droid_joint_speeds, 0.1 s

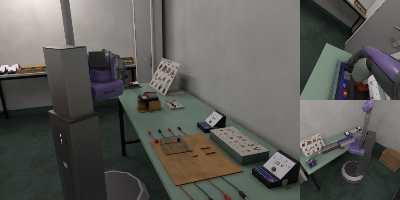R joints -42 78 259 -2 -42 2, 660 568 43, 0 -2 -100, 75 66 -2, 25, tips 15 28 122, 23 67 123, 7 68 123, -9 31 78, -18 32 69. Torso joints 696. Base. Camera -778 -1274 606, 67 68 -31, 71 -71 -4

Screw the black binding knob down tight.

[0.22, 0.03, 0.088, 1.38, -0.57, -2.49, 0.74, 0.000, 0.000, 0.000, 0.000, 0.000, 0.000, 0.000, 0.000, 0.000, 0.000, 0.000, 0.000, 0.000, 0.000, 0.000, 0.000, 0.000, 0.000, 0.00]
